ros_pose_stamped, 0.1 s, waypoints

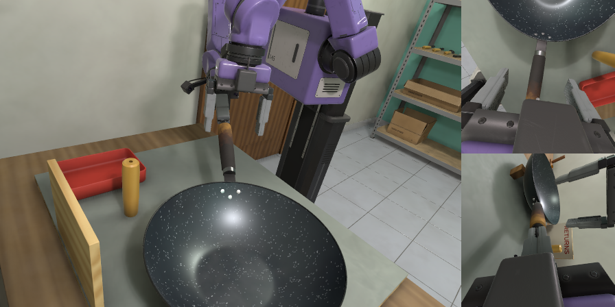R 454 270 174, 26 90 -34, 26 28 93, 4. L 485 383 209, 4 13 -99, 96 -28 0, 94. Base. Camera 758 858 463, -44 -75 -50, -90 41 16
right_pose: {position: {x: 0.4542, y: 0.2697, z: 0.1744}, orientation: {x: 0.183, y: 0.798, z: 0.573, w: 0.029}}
right_gripper: {position: 0.0043}
left_pose: {position: {x: 0.4853, y: 0.3828, z: 0.2089}, orientation: {x: -0.797, y: -0.600, z: -0.054, w: 0.041}}
left_gripper: {position: 0.0940}
base: {forward: 0.0000, left: 0.0000, turn_left: 0.000}

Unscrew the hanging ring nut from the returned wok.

right_pose: {position: {x: 0.4543, y: 0.2703, z: 0.1743}, orientation: {x: 0.208, y: 0.792, z: 0.573, w: 0.015}}
right_gripper: {position: 0.0423}
left_pose: {position: {x: 0.4860, y: 0.3818, z: 0.2087}, orientation: {x: -0.800, y: -0.596, z: -0.054, w: 0.041}}
base: {forward: 0.0002, left: 0.0000, turn_left: 0.000}
